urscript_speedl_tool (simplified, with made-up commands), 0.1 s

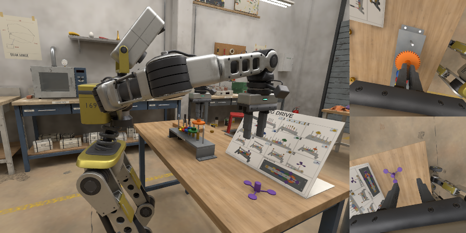R 242 161 513, 0 100 0, -91 0 -41, 43. L 136 198 937, 0 100 0, -91 0 -42, 7. Base. Camera 407, 1 22 98, 100 -2 0

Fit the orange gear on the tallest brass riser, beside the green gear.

right: speedl(in_tool([0.000, 0.000, 0.000, 0.00, 0.00, 0.00]), a=5)
right: rq_move(155)
left: speedl(in_tool([0.001, 0.000, 0.080, 0.00, 0.00, 0.00]), a=5)
left: rq_move(255)
set_base([0.000, 0.000, 0.00])
